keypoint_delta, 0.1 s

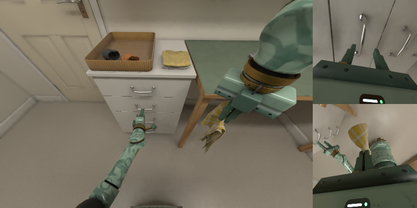R 189 242 156, 0 100 0, 77 0 -64, 3. L -91 578 397, 3 27 96, -2 96 -27, 50. Base. Head 0 50. Camera 1110, 0 77 64, 100 0 0

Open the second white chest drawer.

R500500500496500503503500497 L500501502500499501500499501
